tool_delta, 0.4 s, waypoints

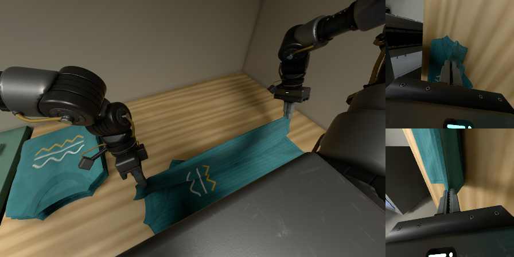R 411 412 410, 19 90 -39, -39 44 81, 3. L -153 414 132, 19 90 -39, -40 44 81, 3. Base. Head -25 51. Camera 1333, 0 77 63, 100 0 0

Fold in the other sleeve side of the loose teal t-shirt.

R500536512501500500497 L501535513502500500497 B500500500
